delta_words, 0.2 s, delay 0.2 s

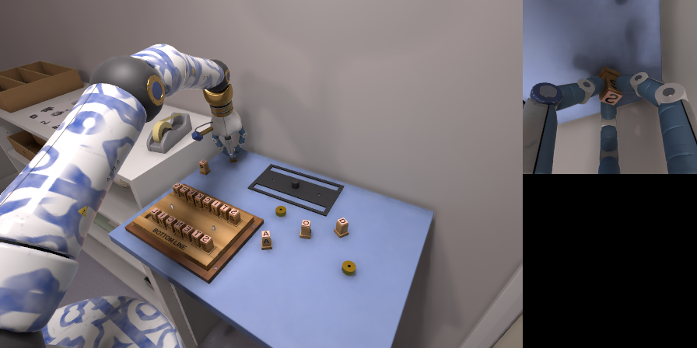R -116 476 761, 4 98 19, -13 -18 97, 16, tips 0 -15 145, 15 7 146, -15 7 146. Base. Camera 510, -3 60 80, 100 6 0

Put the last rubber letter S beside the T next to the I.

R left 1 up 9 near 2 tipaway 0 close 15t500502499i494498498m506498498 B500500500
